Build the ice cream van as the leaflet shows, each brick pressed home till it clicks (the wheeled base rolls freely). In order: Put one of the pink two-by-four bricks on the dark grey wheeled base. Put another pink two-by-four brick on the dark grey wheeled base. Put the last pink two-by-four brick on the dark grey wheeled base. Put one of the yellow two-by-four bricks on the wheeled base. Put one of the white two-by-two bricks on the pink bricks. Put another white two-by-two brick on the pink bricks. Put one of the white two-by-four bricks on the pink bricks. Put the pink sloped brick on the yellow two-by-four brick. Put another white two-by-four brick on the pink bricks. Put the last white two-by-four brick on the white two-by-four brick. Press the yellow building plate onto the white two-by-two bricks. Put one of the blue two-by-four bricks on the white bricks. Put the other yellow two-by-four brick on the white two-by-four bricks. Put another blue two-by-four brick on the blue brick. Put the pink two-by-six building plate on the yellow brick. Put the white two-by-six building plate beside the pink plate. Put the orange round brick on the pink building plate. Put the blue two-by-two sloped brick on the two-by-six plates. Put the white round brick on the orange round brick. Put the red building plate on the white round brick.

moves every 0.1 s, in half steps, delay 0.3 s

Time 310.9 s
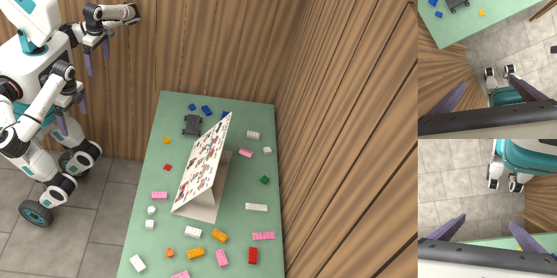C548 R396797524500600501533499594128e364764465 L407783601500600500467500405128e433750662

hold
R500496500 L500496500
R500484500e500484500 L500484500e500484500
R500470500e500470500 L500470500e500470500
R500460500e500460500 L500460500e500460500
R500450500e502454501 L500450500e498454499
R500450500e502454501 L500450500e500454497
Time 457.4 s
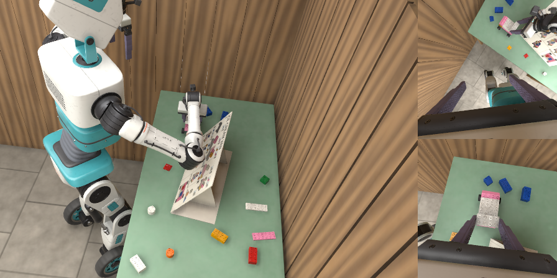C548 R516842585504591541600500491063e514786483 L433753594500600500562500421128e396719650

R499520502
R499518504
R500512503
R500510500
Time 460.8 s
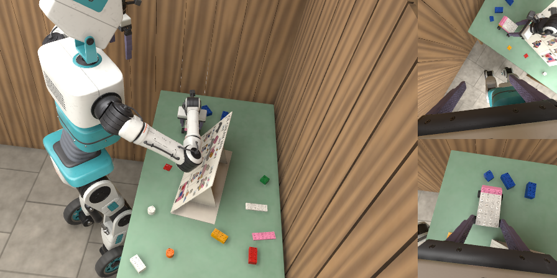C548 R516849585503591541600500491077e512789482 L433753594500600500562500421128e396719650

R478472408500488500500
R472494390499486502473
R470506383499484502500
R469508382499484502500
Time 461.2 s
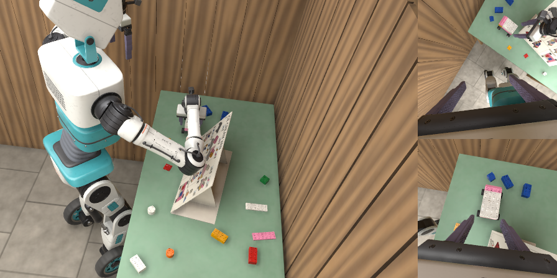C548 R514838575502591541600500496077e515784475 L433753594500600500562500421128e396719650

R467510381499484502500
R470510380499484502500
R470508380499484502500
R469508382500484500500
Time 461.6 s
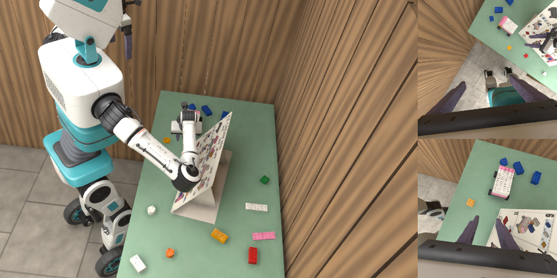C548 R507839549497591541600500507050e510775450 L433753594500600500562500421128e396720650

R469508382500486500500
R470508383499486502500
R470508383499484502500e447394473
R472508382500484503500
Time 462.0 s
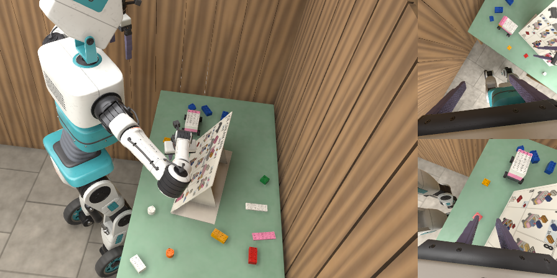C548 R500841523493591540598499519050e500753429 L433753594500600500562500421128e396720650

R472508382500484503500
R472508382499484502500
R470508383498484499500
R470508383500484500500e427482472
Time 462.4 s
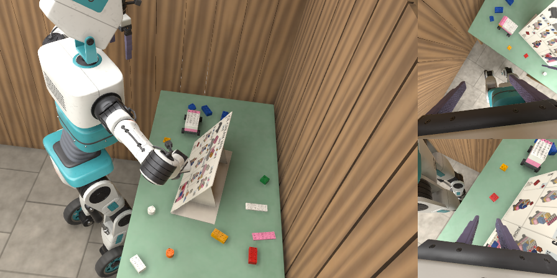C548 R494842496488591539596500530050e488727422 L433753594500600500562500421128e396720650

R470508383500482500500e422494471
R469508382500482500500
R469508382499484502500
R469508382499484502500
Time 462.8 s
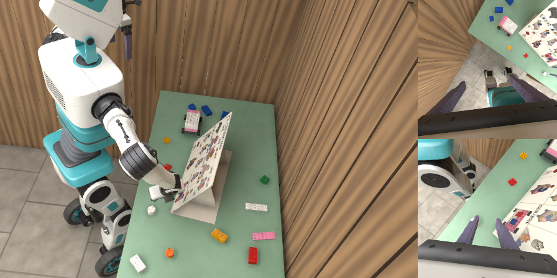C548 R488844470484591538592499540050e475718418 L433753594500600500562500421128e396720650

R470508380499482502500
R472508382499484502500
R472510382500484500500
R472512387498484499500
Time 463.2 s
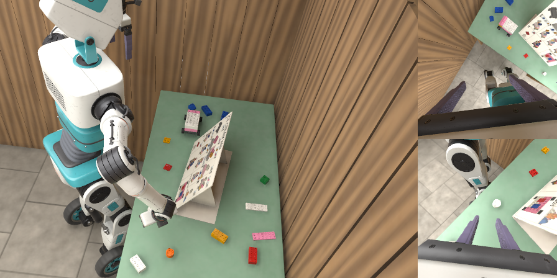C548 R480846444480591536586500551050e460718414 L433753594500600500562500421128e396720650

R475518403497486500500
R482526422497488500500
R490530453497492500500
R495530478
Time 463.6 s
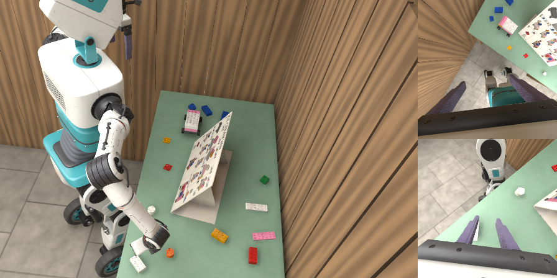C548 R474848418476591533580499560050e453723411 L433753594500600500562500421128e396720650

R499518492497498500500
hold
hold
R502500501500500500500
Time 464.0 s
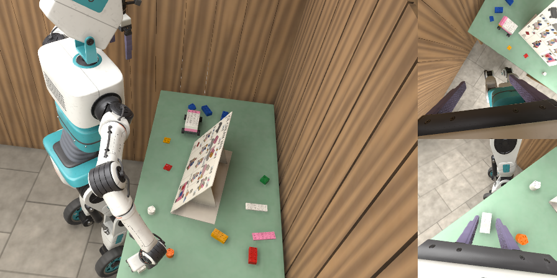C548 R472854409474591532577500564050e454730410 L433753594500600500562500421128e396720650

hold
hold
hold
R500512497e495514496
R498524496e494524495
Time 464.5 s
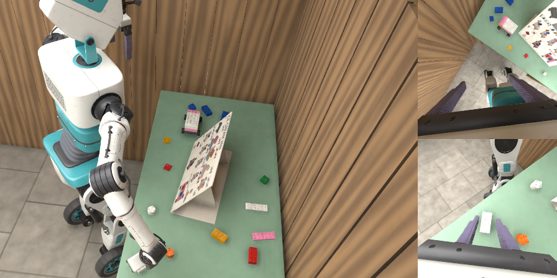C548 R472854409474591531577500564050e455730410 L433753594500600500562500421128e396720650

R500526497e497528495
R501522498e495524496
R500514500
R500508500
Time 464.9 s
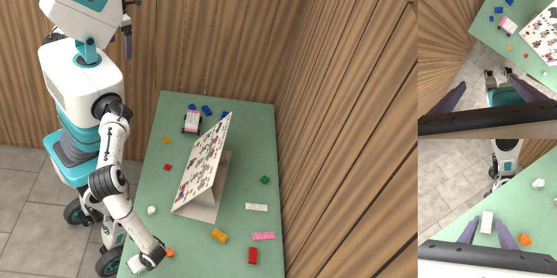C548 R472858409474591531577500564050e454733409 L433753594500600500562500421128e396720650

hold
hold
R500500500500500500460
R500500500500500500460
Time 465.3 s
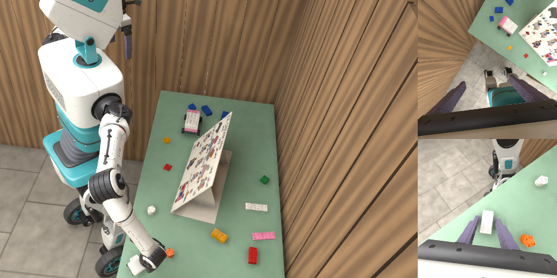C548 R472861409474591531577500564050e454736409 L433753594500600500562500421128e396720650

R500500500500500500460
R500500500500500500463
hold
hold
hold
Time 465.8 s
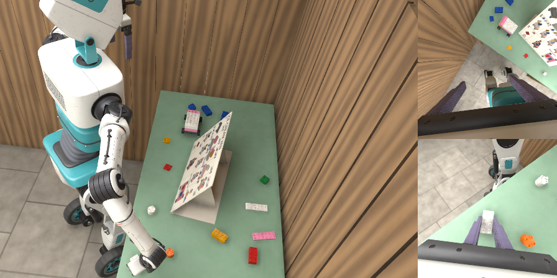C548 R472861409474591531577500564031e454736409 L433753594500600500562500421128e396720650

hold
R500478500
R500454506500498500500
R505442531500494500500
R514442561502490501500
R522460592502488501500
R526478611502486501500
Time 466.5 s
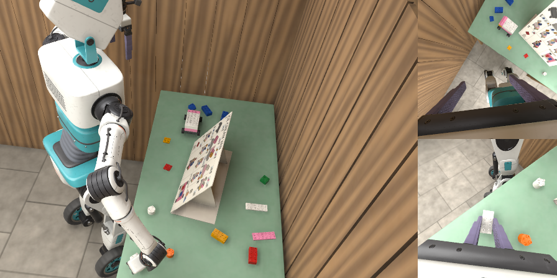C548 R472856409474592531576500565030e452732409 L433753594500600500562500421128e396720649

R527486620503486500500
R527490620501486498500e540494508
R528490618500486500500e547506506
R528490618502486501500
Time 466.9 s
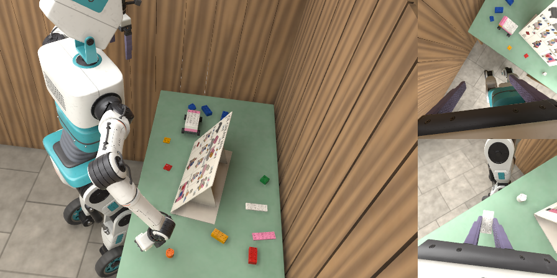C548 R477846428471592528570501572030e456722412 L433753594500600500562500421128e396720649

R528490618503486500500
R528490618501486498500
R528490618500486500500
R528490618502486501500
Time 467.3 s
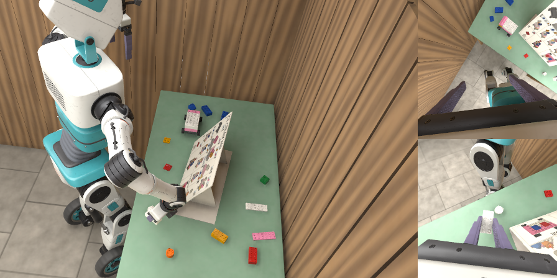C548 R483844454468591524561501579030e467722414 L433753594500600500562500421128e396719650

R528490618503486500500
R528490618501486498500
R528490618501486498500
R531490618501486498500
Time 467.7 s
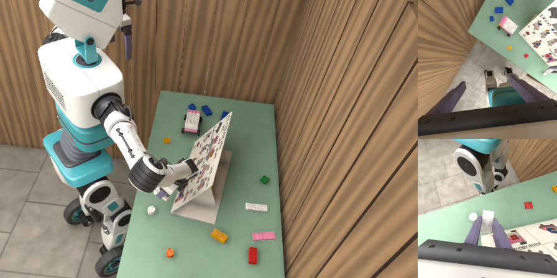C548 R489842481465591520552501586030e483732418 L433753594500600500562500421128e396720650

R531490618500486500500
R528490618500486500500e572570595
R528490618501486498500e564554604
R528490618501486498500e556544613
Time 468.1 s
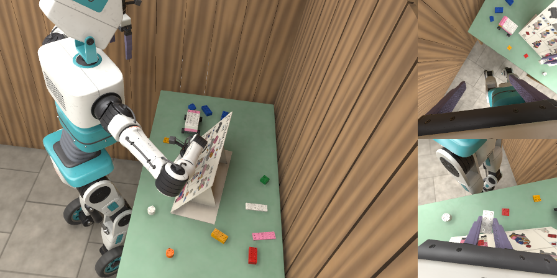C548 R496840507463591517542500591030e501750429 L433753594500600500562500421128e396720650

R528490618501486498500
R530490620501486498500
R530490620501486498500
R528492618501486498500
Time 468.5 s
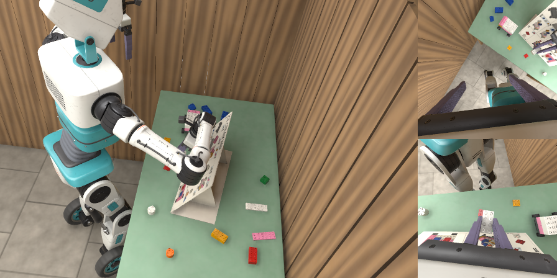C548 R502837534461591512532501595030e516764452 L433753594500600500562500421128e396720650

R528492618501486498500
R529496614501486498500
R525506600503488497500
R519518579503490497500
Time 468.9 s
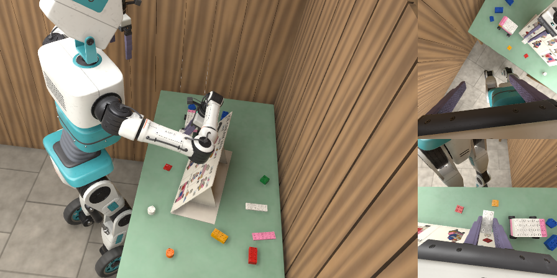C548 R509835560459591508521501598030e522769481 L433753594500600500562500421128e396720650

R514530546
R509532518503498497500
R505522504
hold
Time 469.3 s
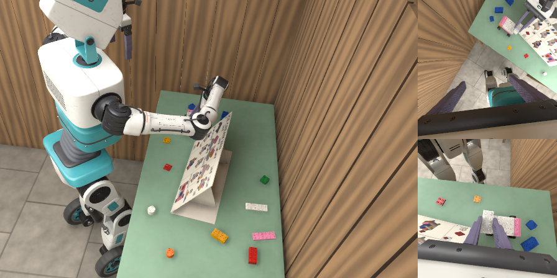C548 R514836582459591504511501599030e518769509 L433753594500600500562500421128e396720650

hold
hold
hold
hold
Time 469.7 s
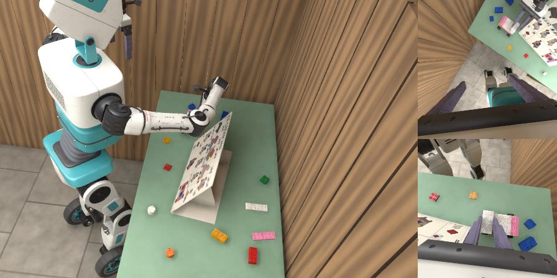C548 R515840585460591504510500600030e517770512 L433753594500600500562500421128e396720650

hold
R500502500499500502500
R502504501
R502504501
R500506500
R500508500
R500508500
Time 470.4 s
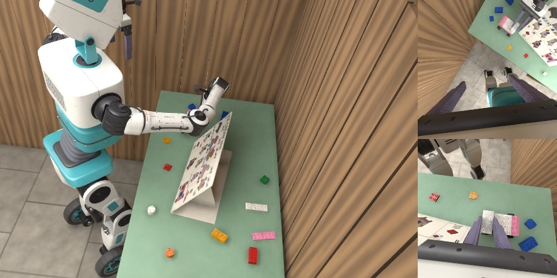C548 R515841585459591504510500599030e516770512 L433753594500600500562500421128e396720650

R500506500
hold
hold
hold
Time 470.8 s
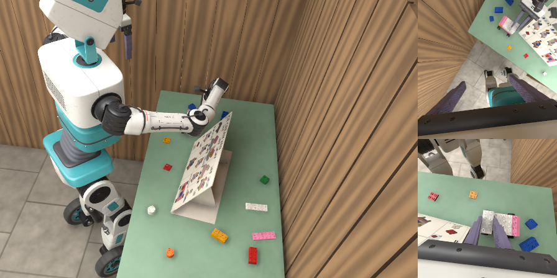C548 R515842585459591504510500600030e516771513 L433753594500600500562500421128e396720650

hold
R500512500
R500524500
R500534497
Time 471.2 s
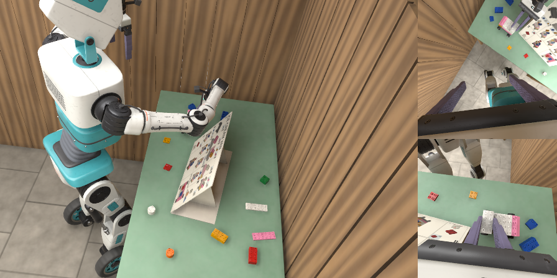C548 R515842585459591504510500600030e516771513 L433753594500600500562500421128e396720650

R500542494
R500540494
R499536492496500499500
R499522492
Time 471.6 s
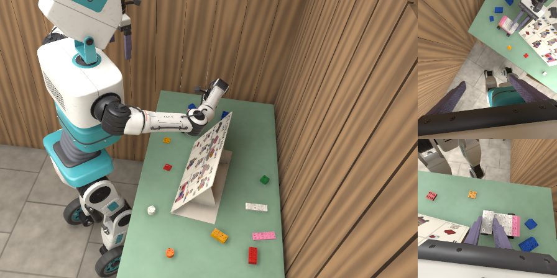C548 R515843585459591505510499600030e516771514 L433752594500600500562500421128e396720650

R499506492
R501502493
R500502497
hold
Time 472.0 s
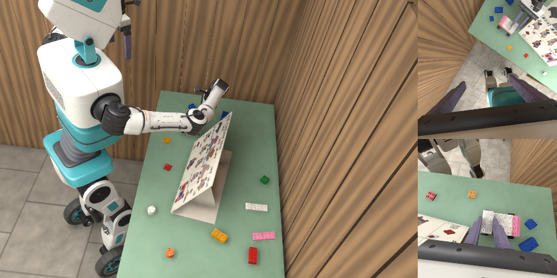C548 R515843586459591505510499600030e515771514 L433753594500600500562500421128e396720650

hold
hold
R501502498498500499514
hold
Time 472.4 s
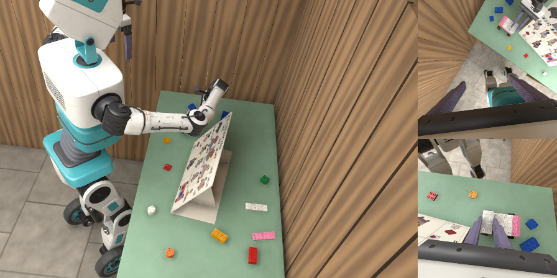C548 R515843585459591504510500600030e516771513 L433752594500600500562500421128e396720650

hold
R500502500
hold
hold
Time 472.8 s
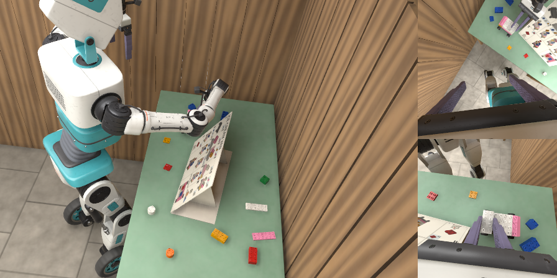C548 R515843585459591504510500600030e516771513 L433752594500600500562500421128e396720650

R500480500
R497460497
R481452489498502490500
R457460477497504479500
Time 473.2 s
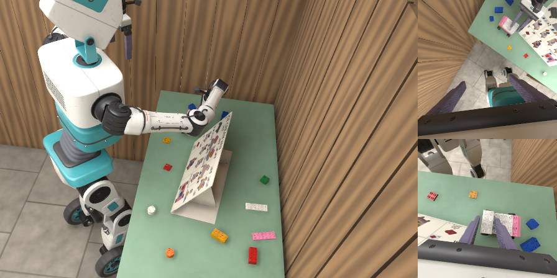C548 R515844585459591504510500600044e516771513 L433753594500600500562500421128e396720650

R437496463496506473500
R421534454498506472506
R418558454496506473500
R426562458496506473500
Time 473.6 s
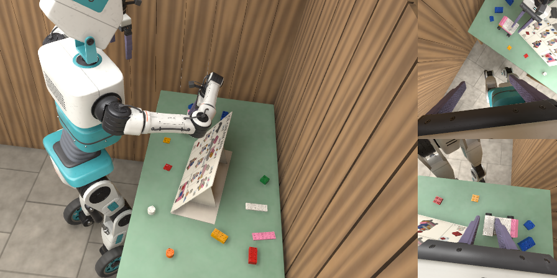C548 R511834582467594503511501599044e519767506 L433753594500600500562500421128e396720650

R440562465497504476500
R458556478497504482500
R478546486496502489500
R492532494498500493500
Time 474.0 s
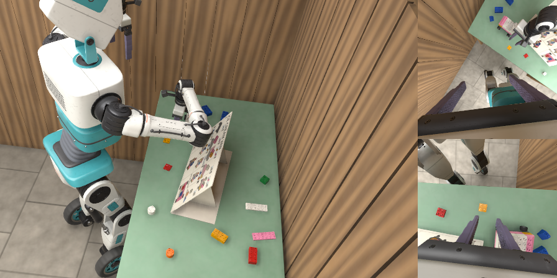C548 R494845572489599502516500599050e520771499 L433753594500600500562500421128e396720650

R498516499
hold
hold
R500500500
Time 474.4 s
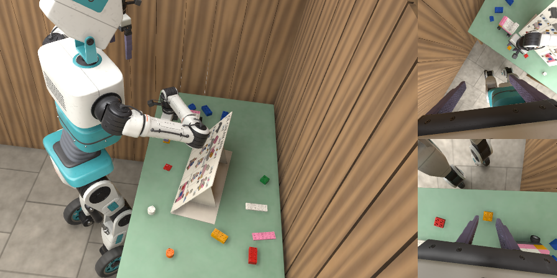C548 R488855569500600500518500598050e518776501 L433753594500600500562500421128e396720650

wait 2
R499504502
R496510505
R497516503
R499520502
R500522500
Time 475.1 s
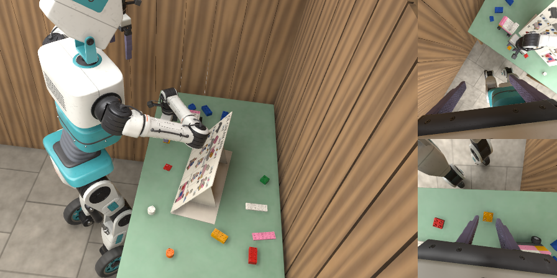C548 R488856569500600500518500598050e518776501 L433753594500600500562500421128e396720650

R500522500
R500516500
R500508500
R500504500
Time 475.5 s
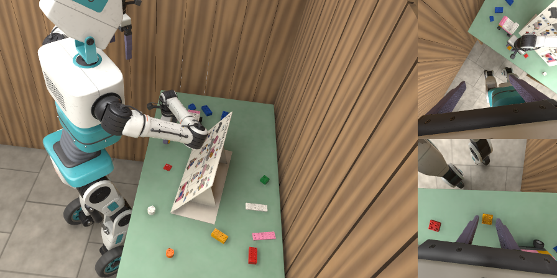C548 R487860570500600500518500598050e516778502 L433753594500600500562500421128e396720650

hold
hold
R500500500500500500460
R500500500500500500460
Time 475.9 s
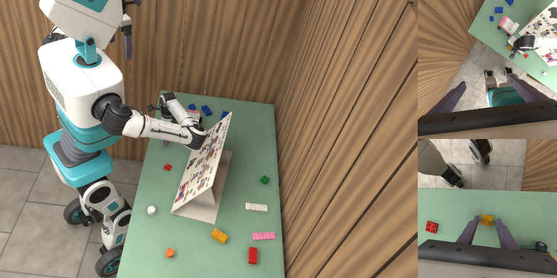C548 R487863570500600500518500598050e516779502 L433753594500600500562500421128e396720650

R500500500500500500460
hold
R500500500500500500460
R500500500500500500469
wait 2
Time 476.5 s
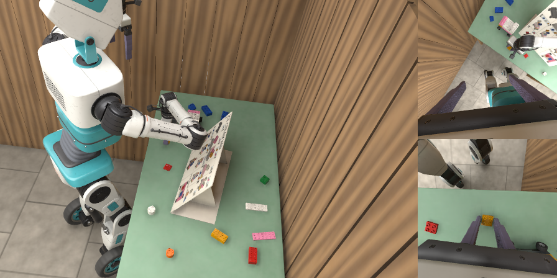C548 R487863570500600500518500598031e516779502 L433753594500600500562500421128e396720650

R500480500
R502458501500504500500
R509440505500522500500
R519428511498544499500
R532430521497556500500
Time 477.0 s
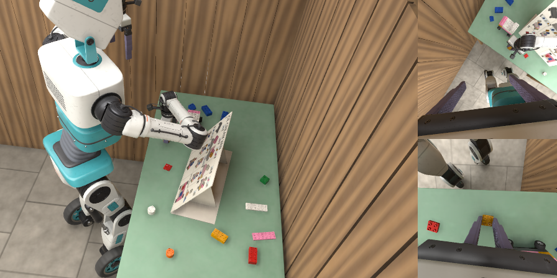C548 R487860570500600500518500598031e516778502 L433753594500600500562500421128e396720650

R541436529499562502500
R548442533500564500500
R551448535501564498500
R556456539501564498500
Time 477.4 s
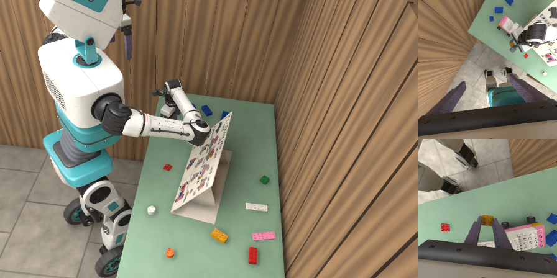C548 R493845573500600500551500586031e518773503 L433753594500600500562500421128e396720650

R559464542500564500500
R565476544500566500500
R565490544501564498500
R562510542501560496500
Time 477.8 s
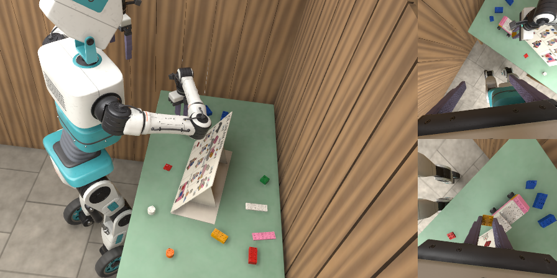C548 R505834581500600500586501551031e519769507 L433753594500600500562500421128e396720650

R553524537501556496500
R532532521501538498500
R512532508501518498500
R503520500
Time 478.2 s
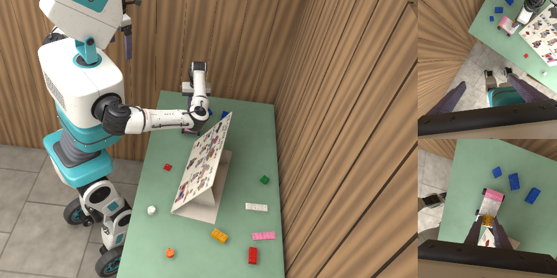C548 R518833591499600499600501505031e516767515 L433753594500600500562500421128e396720650

hold
R500502500
R500502500500500500500
hold
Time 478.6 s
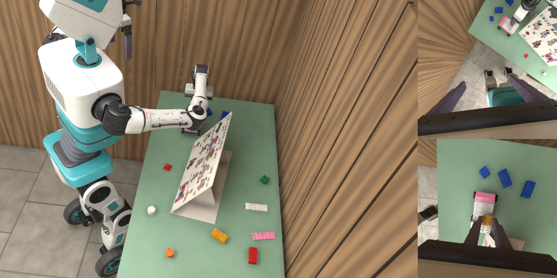C548 R521838592500600500600500491031e514769518 L433753594500600500562500421128e396720650

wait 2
R498504499
R497508500
R499514502
R500520500
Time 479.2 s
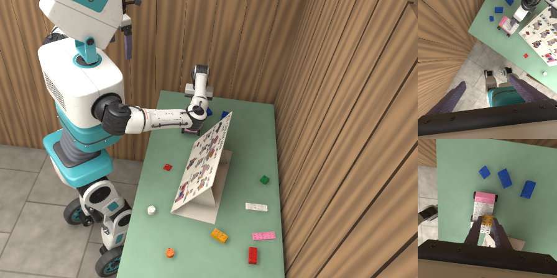C548 R521838592500600500600500491031e514769518 L433753594500600500562500421128e396720650

R501520498
R500516500
R498512499
R498510499
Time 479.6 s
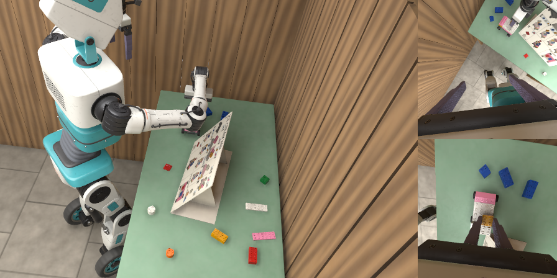C548 R521841592500600500600500491031e514770518 L433753594500600500562500421128e396720650

hold
R500502500
hold
hold
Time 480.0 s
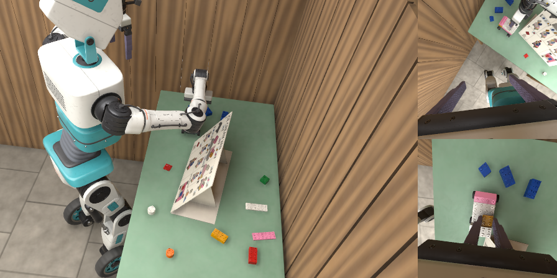C548 R521844592500600500600500491031e514771518 L433753594500600500562500421128e396720650

hold
R500498500
R500496500
R500494500
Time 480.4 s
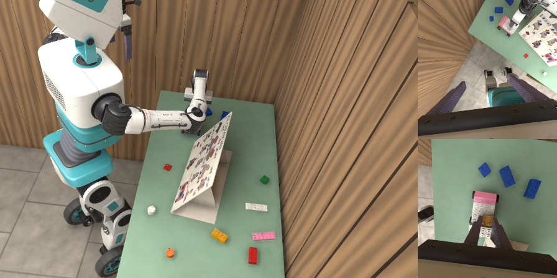C548 R521844592500600500600500491031e514771518 L433753594500600500562500421128e396720650

hold
R501504498
R501508498
R500506500
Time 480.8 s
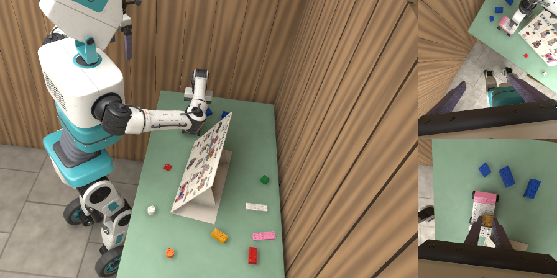C548 R521844592500600500600500491031e514771518 L433753594500600500562500421128e396720650

hold
R500504500
hold
hold
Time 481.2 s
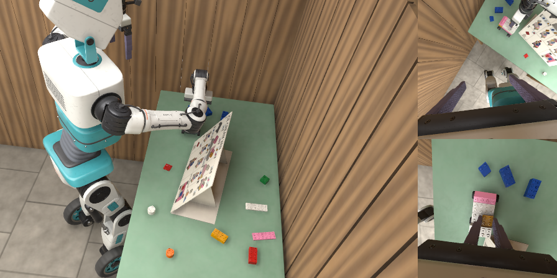C548 R521844592500600500600500491031e514771518 L433753594500600500562500421128e396720650

R500512500
R500520500
R500526497
R500528497
